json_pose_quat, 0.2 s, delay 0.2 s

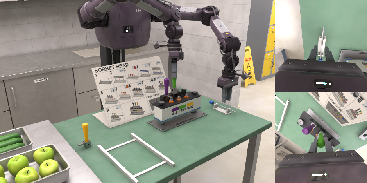R 427 46 219, 14 -9 -99, -70 69 -16, 23. L 561 291 73, 0 -1 -100, 0 -100 1, 26. Base. Camera 1337 -796 604, -77 53 -36, 57 82 -2
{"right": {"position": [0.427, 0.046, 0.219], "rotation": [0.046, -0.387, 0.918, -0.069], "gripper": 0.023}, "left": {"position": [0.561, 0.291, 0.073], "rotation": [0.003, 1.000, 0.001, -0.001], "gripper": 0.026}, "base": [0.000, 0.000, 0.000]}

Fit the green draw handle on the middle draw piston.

{"right": {"position": [0.428, 0.044, 0.219], "rotation": [0.047, -0.387, 0.919, -0.062], "gripper": 0.009}, "left": {"position": [0.561, 0.290, 0.073], "rotation": [0.002, 1.000, 0.001, -0.001]}}
